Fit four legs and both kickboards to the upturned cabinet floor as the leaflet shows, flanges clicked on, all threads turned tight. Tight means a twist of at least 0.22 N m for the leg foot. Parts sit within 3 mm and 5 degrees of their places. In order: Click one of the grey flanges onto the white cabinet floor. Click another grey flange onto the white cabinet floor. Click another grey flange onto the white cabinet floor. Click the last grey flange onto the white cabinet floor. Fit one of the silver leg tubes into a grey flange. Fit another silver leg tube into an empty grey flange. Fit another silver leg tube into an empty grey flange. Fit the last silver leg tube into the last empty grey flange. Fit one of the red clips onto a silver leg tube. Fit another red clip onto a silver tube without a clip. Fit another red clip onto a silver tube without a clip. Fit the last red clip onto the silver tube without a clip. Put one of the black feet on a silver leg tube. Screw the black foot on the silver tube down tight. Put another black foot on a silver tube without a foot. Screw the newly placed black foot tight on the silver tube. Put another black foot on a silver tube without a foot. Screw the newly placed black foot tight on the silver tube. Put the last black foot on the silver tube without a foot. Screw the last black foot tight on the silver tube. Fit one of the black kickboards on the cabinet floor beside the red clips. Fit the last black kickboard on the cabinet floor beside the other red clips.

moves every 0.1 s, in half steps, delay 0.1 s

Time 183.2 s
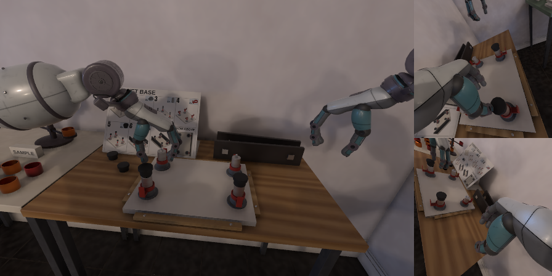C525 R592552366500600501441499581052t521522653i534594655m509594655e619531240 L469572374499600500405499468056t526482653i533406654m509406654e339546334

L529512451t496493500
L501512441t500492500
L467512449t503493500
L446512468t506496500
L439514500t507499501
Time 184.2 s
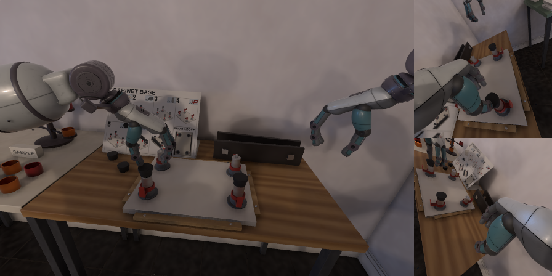C525 R592552366500600501441499581052t521522653i534594655m509594655e620531240 L464572371500600500405500469049t528475653i533406654m509406654e334546330

L559512501t493503500
L550514474t494498500
L528514449t497494499
L500512439t502493500
L469512446t506494500
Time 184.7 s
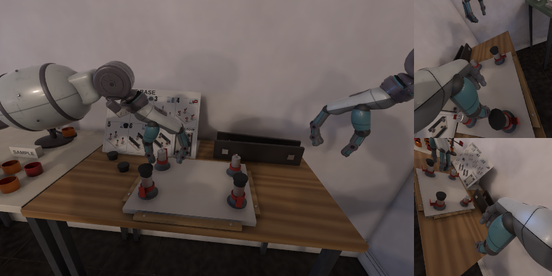C525 R592552367500600501441499581052t521522653i534594655m509594655e619531240 L475572370499600500405499469057t515483653i533406654m509406654e344547337

L446512468t507498501
L439512500t507500501e440490455
L446512529t507504501
L472514551t505507501
L498514561t501508501
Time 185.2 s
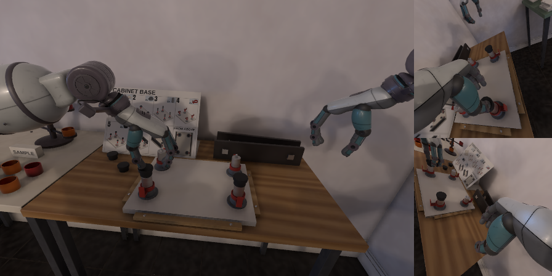C525 R592552366500600501441499581052t521522653i534594655m509594655e620531240 L465572365500600501405500469045t523472653i533406654m509406654e333545330

L531512552t498508501
L550512534t495506501
L559512501t494503500
L552512473t494497500e529504520
L528512449t497494500
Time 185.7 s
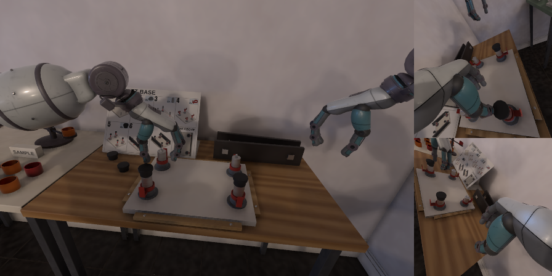C525 R592552367500600501441499581052t521522653i534594655m509594655e619531240 L471573375499600500405499468060t523486654i533406654m509406654e342547336

L500512439t502492500
L469512446t505494500
L446514468t506497501
L439514500t507499501
L446514529t506503501
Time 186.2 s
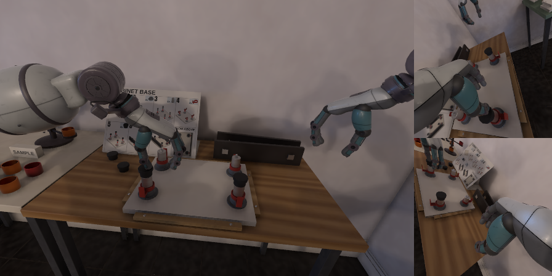C525 R592552366500600501441499581052t521522653i534594655m509594655e620531240 L470573363499600501405500469048t518474652i533406654m509406654e337546333

L472514551t505507501
L498514561t501509501e509504507
L531514552t498509501e532504525
L550514534t495506501
L559512501t493503500
